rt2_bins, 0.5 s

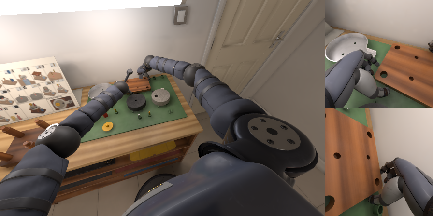R 780 -326 33, 16 -32 -93, 89 45 0, 42, tips 15 8 125, 15 86 126, 6 44 75, -10 40 66, -22 39 60. L 710 -151 34, 23 -45 -86, -89 -46 1, 42, tips 15 -8 124, 15 -86 126, 6 -44 74, -10 -40 66, -21 -39 60. Base. Head -34 52. Camera 114 -42 552, 52 -35 -78, -56 -83 0

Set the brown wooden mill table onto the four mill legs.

0 128 128 128 128 128 128 156 128 131 128 128 126 128 128 128 128 128 128 128 128 128 128 128 128 128 128 128 128 164 128 124 128 128 131 128 128 128 128 128 128 128 128 128 128 128 128 128 128 128
